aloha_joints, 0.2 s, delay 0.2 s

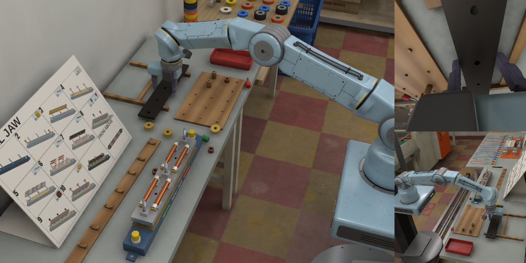R joints 14 69 9 39 -33 86 -123, 759 -138 27, 0 0 -100, 100 1 0, 56. Torso joints 505. Base. Camera 238 1088 1003, 25 -71 -66, -94 -33 0
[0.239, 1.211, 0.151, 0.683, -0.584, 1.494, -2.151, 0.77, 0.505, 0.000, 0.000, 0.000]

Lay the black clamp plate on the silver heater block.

[0.182, 1.033, 0.166, 0.957, -0.547, 1.375, -2.003, 0.64, 0.505, 0.000, 0.000, 0.000]
